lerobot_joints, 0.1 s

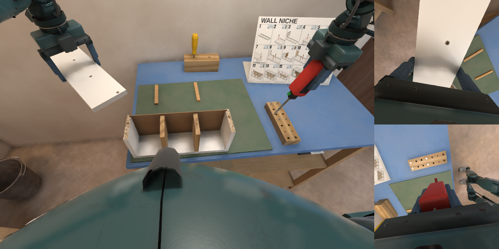R joints 79 68 -70 94 -93 99 -65, 461 -402 1078, 0 1 -100, -100 0 0, 42. L joints 91 38 -85 67 -92 95 68, 579 275 1081, 0 1 -100, 63 -78 0, 100. Torso joints 484. Base. Head -6 54. Camera 103 -7 1402, 58 -6 -81, -10 -99 0
{"right_j1.pos": 78.7, "right_j2.pos": 68.1, "right_j3.pos": -70.4, "right_j4.pos": 93.8, "right_j5.pos": -93.2, "right_j6.pos": 98.9, "right_j7.pos": -65.2, "right_grip.pos": 38, "left_j1.pos": 90.6, "left_j2.pos": 37.7, "left_j3.pos": -85.1, "left_j4.pos": 67.0, "left_j5.pos": -92.1, "left_j6.pos": 95.1, "left_j7.pos": 68.2, "left_grip.pos": 91, "t1.pos": 483.7, "forward.pos": 0.0, "left.pos": 0.0, "turn_left.pos": 0.0, "pan.pos": -5.9, "tilt.pos": 54.0}

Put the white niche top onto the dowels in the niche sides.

{"right_j1.pos": 78.8, "right_j2.pos": 68.2, "right_j3.pos": -70.3, "right_j4.pos": 93.9, "right_j5.pos": -93.1, "right_j6.pos": 99.0, "right_j7.pos": -65.1, "right_grip.pos": 29, "left_j1.pos": 90.4, "left_j2.pos": 36.9, "left_j3.pos": -84.6, "left_j4.pos": 73.9, "left_j5.pos": -91.1, "left_j6.pos": 95.8, "left_j7.pos": 58.9, "left_grip.pos": 82, "t1.pos": 483.9, "forward.pos": 0.0, "left.pos": -0.2, "turn_left.pos": 0.0, "pan.pos": -5.8, "tilt.pos": 53.9}
